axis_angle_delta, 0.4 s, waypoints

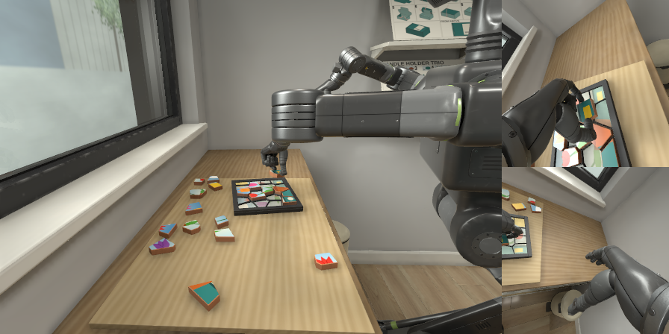R 394 -337 256, -1 0 -100, 97 -26 -1, 96, tips 15 -12 123, 21 106 124, 4 106 125, -13 107 122, -28 104 102. L 498 -115 78, -1 1 -100, -67 74 1, 23, tips 17 -20 107, 17 -72 108, 6 -45 63, -10 -42 57, -22 -41 51. Base. Camera 254 754 395, 35 -88 -31, -93 -36 -3

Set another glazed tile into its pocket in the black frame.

right position: 0.0 0.0 0.0
left position: 1.5 -5.1 -2.5; rotation: -0.05 -0.01 -1.00 8.9; gripper: 0.8; thumb: 0.0 -0.5 -0.1; index: 0.1 0.4 -0.2; middle: 0.0 0.0 0.0; ring: 0.0 0.0 0.0; little: 0.1 0.1 0.1
base: 0.0 0.0 0.0
